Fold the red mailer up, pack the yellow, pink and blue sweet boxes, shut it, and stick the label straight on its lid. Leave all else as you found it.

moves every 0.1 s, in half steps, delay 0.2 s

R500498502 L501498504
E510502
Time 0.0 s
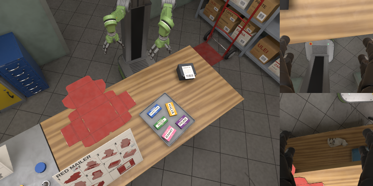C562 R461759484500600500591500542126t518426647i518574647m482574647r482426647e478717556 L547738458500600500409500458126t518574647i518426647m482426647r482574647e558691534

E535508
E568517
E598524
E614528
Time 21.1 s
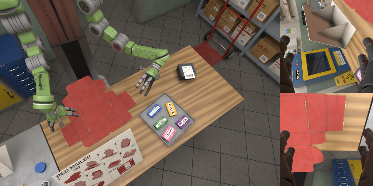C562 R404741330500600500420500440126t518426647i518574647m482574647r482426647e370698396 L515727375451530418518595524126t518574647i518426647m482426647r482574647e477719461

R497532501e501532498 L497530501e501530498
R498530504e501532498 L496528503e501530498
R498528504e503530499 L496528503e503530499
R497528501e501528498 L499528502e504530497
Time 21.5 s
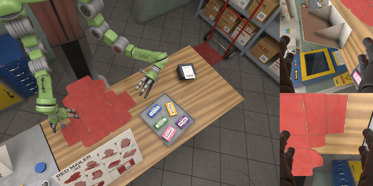C562 R404748329500600500420500440126t518426647i518574647m482574647r482426647e369705396 L515734374451530418518595524126t518574647i518426647m482426647r482574647e477725461

R497528501e502528496 L499526502e504528497
R497526501e502530496 L497526501e502526496
R499526502e501528498 L497526501e504528497
R497530501e501530498 L497530501e501530498
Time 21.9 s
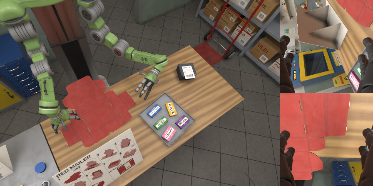C562 R404754330500600500420500440126t518426647i518574647m482574647r482426647e369711396 L515740375451530418518595524126t518574647i518426647m482426647r482574647e478732461

R497530501e501530498 L497528501e504530497
R497528501e501530498 L497528501e504530497
R499528502e501530498 L497528501e504530497
R499528502e501532498 L498528504e504528497
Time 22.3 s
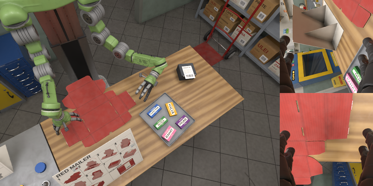C562 R404761329500600500420500440126t518426647i518574647m482574647r482426647e369717396 L515747374451530418518595524126t518574647i518426647m482426647r482574647e478739461

R497530501e501532498 L498528504e501528498
R497530501e501530498 L497528501e501528498
R496526503e501528498 L497526501e502528496
R498526504e501528498 L497526501e502528496
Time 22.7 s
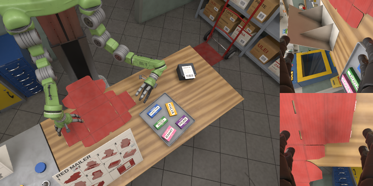C562 R404768329500600500420500440126t518426647i518574647m482574647r482426647e370724396 L515754375451530418518595524126t518574647i518426647m482426647r482574647e478745461

R499526502e501528498 L497524501e504528497
R497520501e502524496 L497518501e504526497
R497510501e502516496 L499510502e504518497
Re502506496 Le504508497
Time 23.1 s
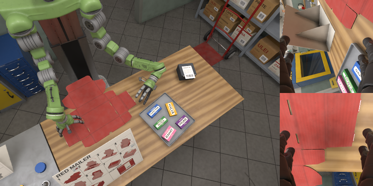C562 R404774330500600500420500440126t518426647i518574647m482574647r482426647e370730396 L515760375451530418518595524126t518574647i518426647m482426647r482574647e478751461

hold
hold
R499508502t500501500i500499500m500499500r500501500
R499516502t500507500i500493500m500494500r500507500
R499520502t500512500i500488500m500488500r500512500
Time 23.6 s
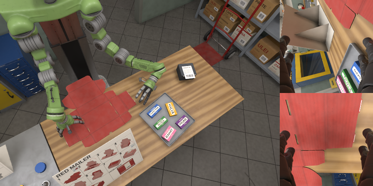C562 R404774330500600500420500440126t518426647i518574647m482574647r482426647e370732395 L515760375451530418518595524126t518574647i518426647m482426647r482574647e478754461

R499520502t500509503i500487504m500487504r500513504 L497498501
R498520504t500498500i500501500m500501500r500499500
R498518504497500501500t500499499i500499499m500499499r500501499
R498518504t500499498i500502498m500502498r500498498
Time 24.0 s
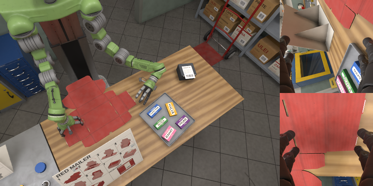C562 R405779330500600500420500440109t518437648i518562649m482562649r482438649e369735396 L515760375451530418518595524126t518574647i518426647m482426647r482574647e478754461

R499518502t500504499i500499498m500499498r500501498
R499516502t500509502i500489502m500489502r500511502
R499512502t500524502i500466501m500466501r500534501
R497510501t500503501i500495501m500495501r500505501
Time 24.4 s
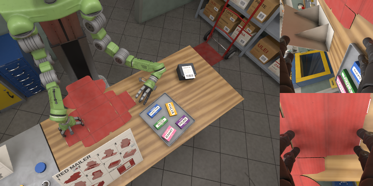C562 R405782330500600499420499440111t518436647i518563647m482563647r482437647e369738397 L515760375451530418518595524126t518574647i518426647m482426647r482574647e478754461

R497508501t500492498i500511498m500511498r500489498
R496510503m500522497r500480497
Rm500515497r500480496
Rm500504499r500484497
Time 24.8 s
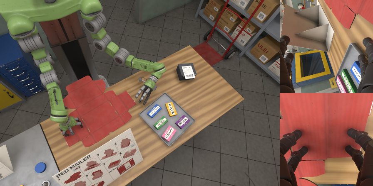C562 R405784330500600499420500440098t518441648i518555648m482555648r482449648e369739397 L515760375451530418518595524126t518574647i518426647m482426647r482574647e478754461

Rr500493499
Rr500503501
R498504499i500502499m500498500r500506501
R501504498502496501500
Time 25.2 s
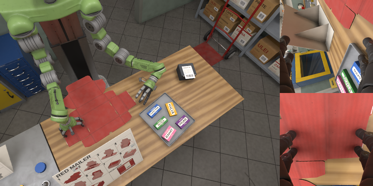C562 R405785330500600499420499440107t518438647i518561647m482564646r482431645e369739397 L515760375451530418518595524126t518574647i518426647m482426647r482574647e478754461

R505506496502492501500t500501500r500504501
R515506490500484500500
R524506486500476500500i500499500r500503501
R531506485500470500500i500499501
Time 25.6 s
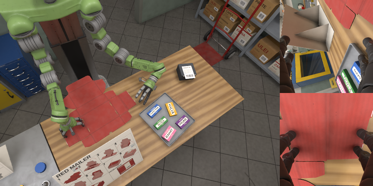C562 R406785329500600500422500437109t518438646i518563646m482563646r482436646e370739395 L515760375451530418518595524126t518574647i518426647m482426647r482574647e478754461

R537506486500466500500r500503501
R541506488500464500500
R541506492498464499500t501498500r500504501
R540506497498464499500t501497500m500499501e525506488
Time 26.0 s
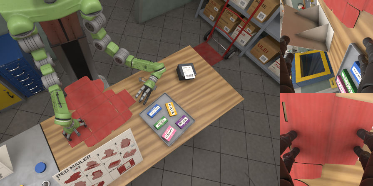C562 R412785326500600500436500423107t518440647i518563646m482563646r482437646e374737391 L515760375452530418518595524126t518574647i518426647m482426647r482574647e478754461

R543506500500464500500i500498500e527508487 Le501498498
R548506503500464500500t500499500
R546508502498466499500
R528508504498478499500m500498500
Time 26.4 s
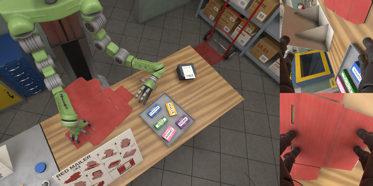C562 R422785325500600500462500407109t519437647i518563646m482563647r482439647e381737387 L515760375452530418518595524126t518574647i518426647m482426647r482574647e478754461

hold
Rm500498500r500501501
R501508503
Ri500501500
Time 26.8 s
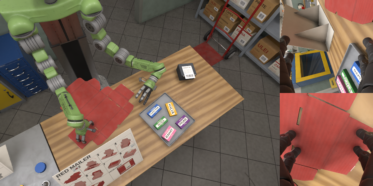C562 R427785325500600500475500403108t519438647i518562646m482562647r482439647e383736386 L515760375451530418518595524126t518574647i518426647m482426647r482574647e478754461

R500504504r500500501
R500488504
R499470502
R497454501m500501500r500499499
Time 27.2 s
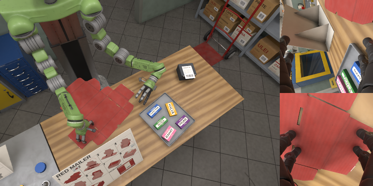C562 R427784325500600500475500403109t519438647i518562646m482561647r482440647e383736386 L515760375451530418518595524126t518574647i518426647m482426647r482574647e478754461

R496454503500492500500 L494498499502500496500t500497500i500503500m500503500r500497500
R498470504500456500500 L478500481508504486500t500492500i500509500m500509500r500492500
R497490501500416500500 L463502459513510475500t500491501i500507501m500507501r500493501
R496500498500398500500 L458504448515512467500t500490503i500515504m500515504r500485504
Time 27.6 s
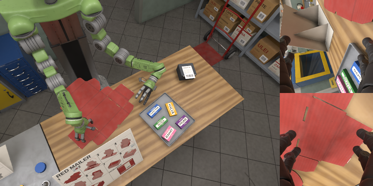C562 R428776325500600500481500402109t519438647i518562646m482562647r482439647e384732386 L515761374452533419520594526126t518572647i518428647m482428647r482572647e478754461

R498500499500394500500 L456506447515510467500t500501500i500501500m500501500r500499500
R497498501500394500500 L457504449515510467500t500501499i500501499m500501499r500499499
R496498503500392500500e502504496 L456504451515510467500t500501498
R496498503500394500500 L456502451515510467500t500497499i500501499m500501499r500499499
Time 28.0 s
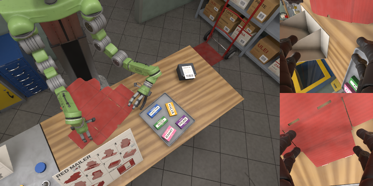C562 R428776325500600500554500416109t519438647i518562646m482562647r482438647e384734386 L506763363455552427543584533110t518565648i518438649m482438649r482562649e475752454

R498498504500394500500e503498495 L456504451517510468500t500489502i500514502m500514502r500486502
R499498502500394500500 L457504449517510468500t500474501i500537500m500537500r500463500
R494498499499400497500e496498498 L455506448515510467500t500498500i500502500m500502500r500498500e488490471
R472492485491430491500 L455506448515510467500t500509498i500487498m500487498r500513498e476486448
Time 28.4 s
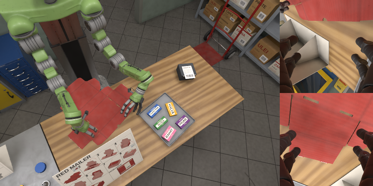C562 R427775325500600500598500480109t519438647i518562646m482562647r482438647e384735385 L497764352465570438565566538097t518558648i518445648m482445648r482556648e471749445

R450484471485462481500 L455504448515510467500t500515498
R438482464486476476500 L454504450517510468500i500489498m500489498
R437480461484480475500 L454504450515510467500r500504499
R439480462484480475500 L454506450515510467500
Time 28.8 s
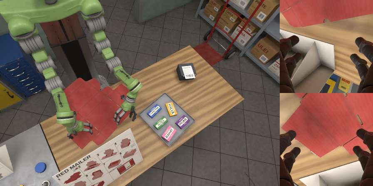C562 R421774320511599494596491526109t519438647i518562646m482562647r482438646e379739386 L489767341479584450581544539104t518561647i518441648m482441648r482560648e466746435

R440482463484480475500 L458506455513510471500
R440482463483480477500 L476502473508506481500
R446482466485482478500 L492500493
R467488482490488485500
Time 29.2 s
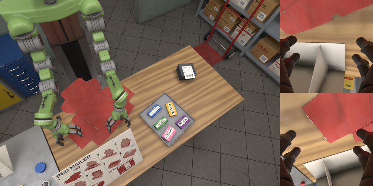C562 R408770311531594485588478542109t519438647i518562646m482562647r482438646e368745386 L480768331495592461591520535107t518562647i518438647m482438647r482562647e459740423

R488494496 L501498503500500500500
hold
hold
L500500504
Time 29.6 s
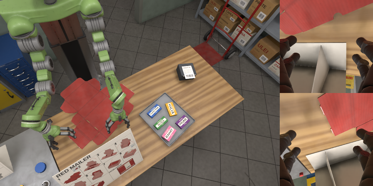C562 R402768307540590482582474550109t519438647i518562646m482562647r482438646e361747385 L480768330496592461592519536107t518562647i518438647m482438647r482562647e458739422

hold
R501498503
R503498504
hold
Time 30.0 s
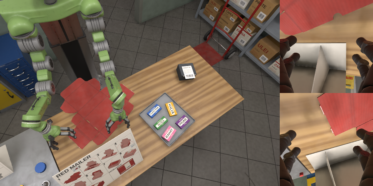C562 R402768307539590482582474550109t519438647i518562646m482562647r482438646e361747385 L480769330496592461592519536107t518562647i518438647m482438647r482562647e458739422

hold
hold
B496500502
B485501509
B470503518
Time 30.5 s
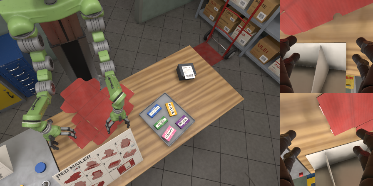C562 R403768307539590482583474550109t519438647i518562646m482562647r482438646e361747385 L480769330496592461592519536107t518562647i518438647m482438647r482562647e458739422

B456504525
B447505529
B444505532
B447504531
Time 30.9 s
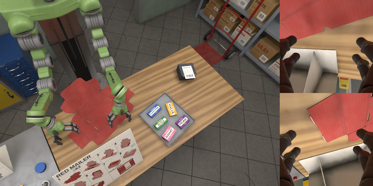C562 R406768318540590485580473554109t519438647i518562646m482562647r482438646e361747395 L482769344498592462590519540107t518562647i518438647m482438647r482562647e455740437

B455503526
B468502519
B484501510
hold
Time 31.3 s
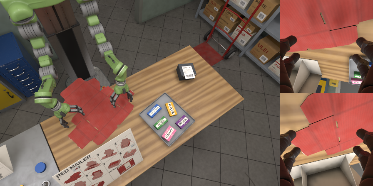C562 R410767344541590487575474561109t519438647i518562646m482562647r482438646e359747413 L483768377501592461586519548107t518562647i518438647m482438647r482562647e449739464

hold
hold
hold
hold
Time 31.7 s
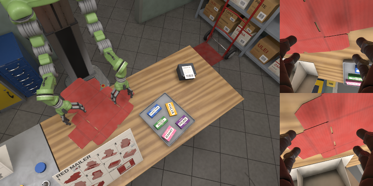C562 R412768346541590489574474562109t519438647i518562646m482562647r482438646e359747416 L484769380502592461585519549107t518562647i518438647m482438647r482562647e448739468

hold
hold
hold
hold
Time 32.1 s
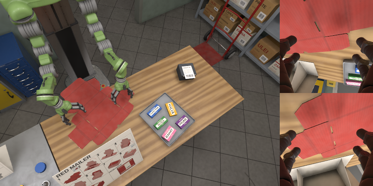C562 R411767347542590488574474562109t519438647i518562646m482562647r482438646e358747417 L483768382502592461585519549107t518562647i518438647m482438647r482562647e448740469

R503502500 L501502498
R510516493 L506518489
R519534482 L511536478
R523544477 L514544475
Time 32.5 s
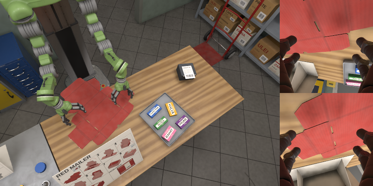C562 R411768346542590489574474562109t519438647i518562646m482562647r482438646e359747417 L484769381502592461585519549107t518562647i518438647m482438647r482562647e448739468

R521542479 L513542477497500500500
R513534490 L507534488
R507524500 L498524499
R511512506 L488512503
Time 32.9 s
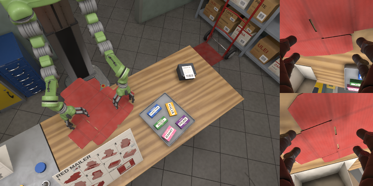C562 R416777341541590489574474562109t519438647i518562646m482562647r482438646e361749414 L486778375501592461585519549107t518562647i518438647m482438647r482562647e449739466

R516506505 L480504503
R515506504t500502500 L486504499
hold
Rt500504501
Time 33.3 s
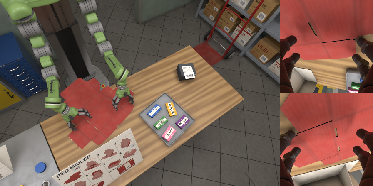C562 R418780341541590488574474562110t519436646i518562646m482562647r482438646e362750414 L485781375502592460585519549109t518563646i518438647m482438647r482562647e448741466

R503504502501500498500 Lt500497501
Rt500504501
Rt500504501 L498504503t500496501
R504504501t500505501 L494504511
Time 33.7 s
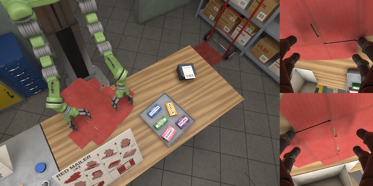C562 R419780341540591488574475562110t519436646i518562646m482562647r482438646e362750414 L484781375503592461585519549110t518564646i518438647m482438647r482562647e448741466

R508504496500500497500 L489504522t501495501
R513504492498500496500 L483504535500500503500
R516504492498500493500 L479504544
R522504491498500493500 L472504557
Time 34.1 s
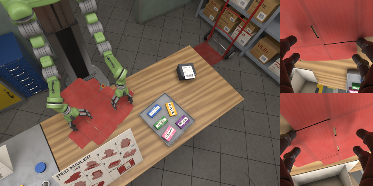C562 R420780340540591487574476562108t519439646i518562646m482562647r482438646e363749414 L483781377503592460585519549107t518562647i518438647m482438647r482562647e447743468

R526504489495500494500 L463504565502500504500
R530504490493498492500t500501501 L458504566
R532504491495498494500 L456504565t501500500
R533504493495500494500 L453504562502498504500t501501500
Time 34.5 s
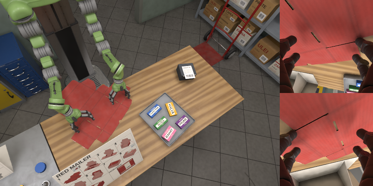C562 R424780338543589484574476563107t519440647i518562646m482562647r482438646e364749413 L477781388502592461585519549105t518560647i518438647m482438647r482562647e442750476

R535504494493500492500 L451506558
R538504493493500492500 L448506551502500504500t501502500
R540504493495500494500t500501500 L449506547t501502500
R542504494495500494500 L447506543504500505500
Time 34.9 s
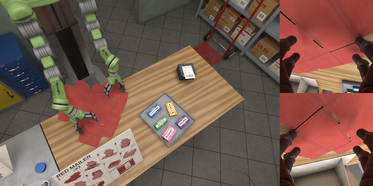C562 R431779335546587480573477564107t518439647i518562646m482562647r482438646e367749412 L467781400502592461585519550106t518560647i518438647m482438647r482562647e435756487

R544504495496500492500t499500500 L446506542
R543504500495500494500 L443510539
R543504503496498495500e509498502 L438514536e473520535
R544504505498498496500t501500500e518492499 L436512532502500504500
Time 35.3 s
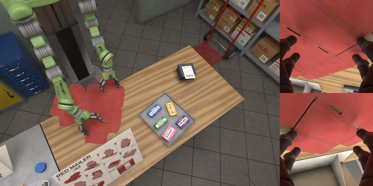C562 R440779333548584476572477565108t518439647i518562646m482562647r482438646e371747412 L456781409501593463585519550108t518563647i518438647m482438647r482562647e429758496

R544504505498500496500e520492500 L437508527
R548504503498500496500e521488499 L439504517
R550504500498500496500t501502501e524486495 L443502509
R552504502498500496500t501503501 L443500502500500503500t500498500
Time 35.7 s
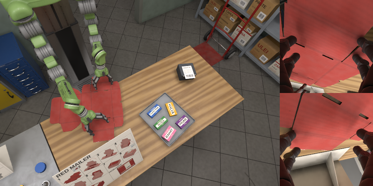C562 R449779334550582474572478566110t518437646i518562646m482562647r482438646e375746412 L443782416501593464585519550108t519563647i518438647m482438647r482562647e423762503

R548504503498500496500 L443500499
R548504506499500494500t501504501 L441500495
R548504509499500494500t501504501 L440498492
R546506512498500496500t501504501 L440498487
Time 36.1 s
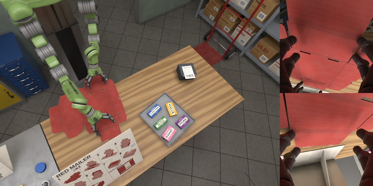C562 R460779333551581472571478567110t518436646i518562646m482562647r482438646e381742411 L431783417500593464584519550108t519562646i518438647m482438647r482562647e420762506

R540506513498500496500t501504501 L444500485500500503500t499499501
R524504511 L466500492
Rt500504500 L488500499
R502506504
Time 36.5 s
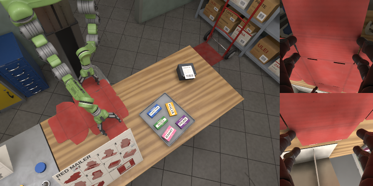C562 R469779335553579470571479567109t519437647i518562646m482562647r482438646e386739411 L418782414499593464584520550108t519562647i518438647m482438647r482562647e417761504

Lt500499500
hold
Rt501503501
hold
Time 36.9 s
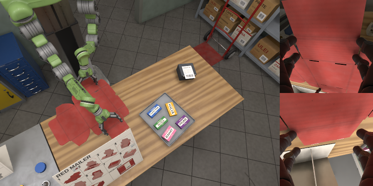C562 R470779335553579469571479567108t518439646i518562646m482562647r482438646e386738411 L416783414499593464584520550107t518562647i518438647m482438647r482562647e417761504

L502500501
Rt501502501 L503502502t500499500
Lt500499499
L502500501t500500499
hold
Lt500501500
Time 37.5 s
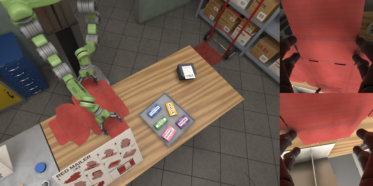C562 R470779335553579469571479567108t519439647i518562646m482562647r482438646e386738411 L417783414499593464584520550106t518561647i518438647m482438647r482562647e417761504

Lt500501500
R497494500 L502490504
R494476495 L504470511t500501500
R474464491t500501500 L516460505
R444466495503500500500t499498499 L531464489498500499500
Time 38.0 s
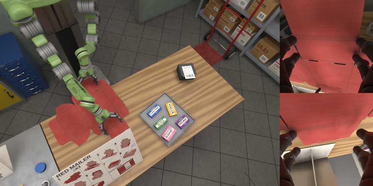C562 R470779335553579470571478567107t519439647i518562646m482562647r482438646e386738411 L417782414499593464584520550107t518561646i518438647m482438647r482562647e417761504

R420478499504500501500 L548472466495500496500
R406486501505500504500 L563482447494500495500
R401492505506500505500 L573488437492502494500
R403494512506500505500 L576490432491500496500
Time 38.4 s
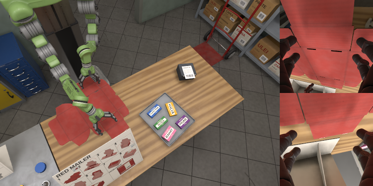C562 R460773333553580471571477567108t518439647i518562646m482562647r482438646e380741411 L424775411500593463584520550107t518562646i518438647m482438647r482562647e419757500

R406492521506500505500 L575492431491500496500
R410492532507500508500 L572492432489500494500
R416494544508500509500 L569492429489500494500
R422496556510500507500 L567496425489500494500
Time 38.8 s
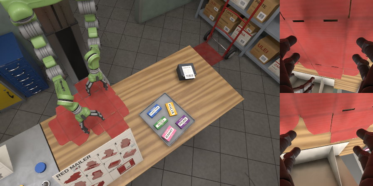C562 R439771336550582474572477566108t518438646i518562646m482562647r482438646e370747414 L440773396502591458585520548107t518562646i518438647m482438647r482562647e425755488

R426496567510500507500 L565498421489500494500
R432498574511500508500 L560500420489500494500
R438500581511500508500 L557500418489500494500
R445502586511498508500 L557502418489500494500
